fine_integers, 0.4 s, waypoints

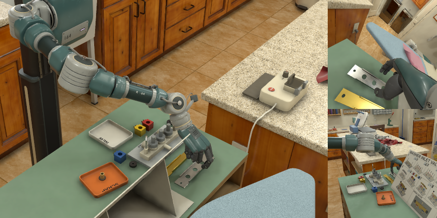R 703 -30 902, 0 1 -100, 100 0 0, 49, tips 15 15 124, 23 78 125, 7 79 125, -10 41 66, -21 39 60. Base. Camera 1312 -1154 2045, -45 67 -59, 81 59 5
70344,-3049,90155,-22206,-22110,-29,4856,1510,1509,12434,2329,7830,12523,661,7900,12514,-1011,4070,6640,-2113,3920,5966,0,0,0

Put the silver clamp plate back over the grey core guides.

70284,-3004,89449,-22221,-22116,-66,4822,1518,1548,12434,2327,7794,12524,659,7904,12511,-1013,4068,6647,-2167,3930,5917,2,4,-2
